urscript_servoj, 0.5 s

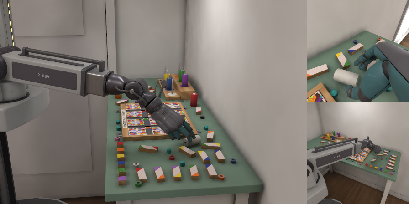R joints 7 84 48 -7 -35 59, 741 -64 45, 44 38 -81, 65 -76 0, 46, tips 15 17 122, 23 78 123, 7 78 123, -9 32 79, -18 32 71. Torso joints 550. Base. Camera 814 -1173 557, -16 93 -34, 99 17 0
servoj([0.1213, 1.4731, 0.048, -0.1135, -0.6133, 1.0224])
rq_move(129)
set_thumb([0.015, 0.017, 0.122])
set_index([0.023, 0.078, 0.123])
set_middle([0.007, 0.078, 0.123])
set_ring([-0.009, 0.032, 0.079])
set_little([-0.018, 0.032, 0.071])
set_torso([0.550])
set_base([0.000, 0.000, 0.0000])

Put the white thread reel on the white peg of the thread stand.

servoj([0.1080, 1.4307, 0.058, -0.1398, -0.5740, 1.0554])
set_ring([-0.009, 0.031, 0.077])
set_little([-0.017, 0.032, 0.071])
